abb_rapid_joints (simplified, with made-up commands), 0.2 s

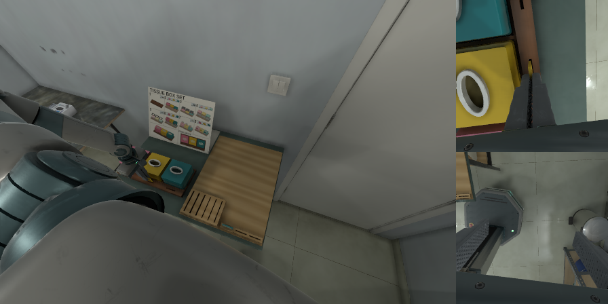R joints 105 69 -70 139 -60 107 -104, 352 -329 551, 0 0 -100, 0 -100 0, 128. L joints 19 91 -79 109 61 -35 -45, 250 596 69, 0 0 -100, -98 -19 0, 3. Torso joints 922. Base. Camera 116 39 837, 50 30 -81, 52 -86 0
T_ROB_R: MoveAbsJ [105.1,69.1,-70.1,138.9,-59.7,107.3,-104.5], v10, fine, tool0;
T_ROB_R: g_MoveTo 128.0;
T_ROB_L: MoveAbsJ [19.4,90.9,-79.5,109.0,61.4,-34.5,-45.3], v10, fine, tool0;
T_ROB_L: g_MoveTo 2.7;
Set_torso [921.6];
Set_base [0.0,0.0,0.0];

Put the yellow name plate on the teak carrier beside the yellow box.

T_ROB_L: MoveAbsJ [19.1,90.2,-79.7,108.2,61.2,-34.1,-45.3], v20, fine, tool0;
T_ROB_L: g_MoveTo 0.0;
Set_base [0.0,0.1,0.0];
